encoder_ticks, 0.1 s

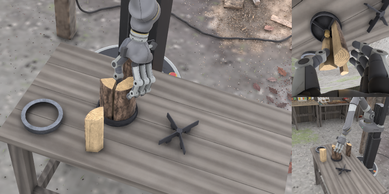R joints -27 41 17 109 -72 25 14, 554 367 170, 38 10 -92, 17 97 18, 66, tips 0 -45 175, 30 43 178, 0 44 178, -30 43 178. Torso joints 862. Camera 1458 968 1369, -57 -33 -75, -58 81 8
1741,2515,2242,3288,1223,2333,2207,66,0,-45,175,30,43,178,0,44,178,-30,43,178,862

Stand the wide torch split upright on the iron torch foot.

1766,2473,2278,3303,1264,2365,2151,65,0,-46,175,30,44,178,0,43,178,-30,43,178,862
